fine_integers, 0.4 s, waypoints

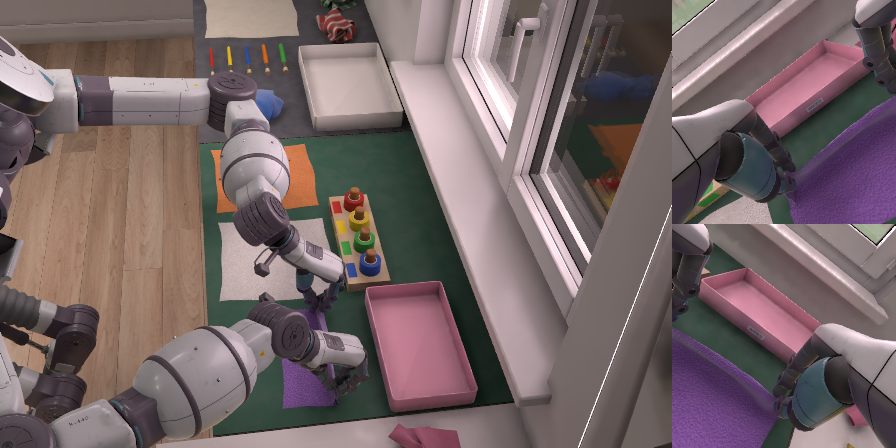R 775 -327 57, 1 0 -100, 98 21 1, 0, tips 22 49 152, 30 67 155, 6 65 152. L 751 -125 56, 0 0 -100, -100 0 0, 0, tips 22 -48 154, 31 -66 156, 5 -62 154. Base. Camera 675 -1175 1287, 7 72 -69, 100 -6 4
77483,-32710,5746,19733,24376,65,0,2157,4937,15204,3014,6688,15456,610,6545,15241,75094,-12469,5612,-22203,22164,11,0,2225,-4758,15417,3051,-6635,15552,532,-6206,15445,0,0,0

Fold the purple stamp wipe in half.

79070,-32482,4085,19654,24363,302,54,2271,5747,14921,2949,5957,15190,610,6595,15278,76743,-12259,4067,-22132,22076,-286,70,2283,-6298,14906,2975,-5543,15145,594,-5735,15207,1,-1,1
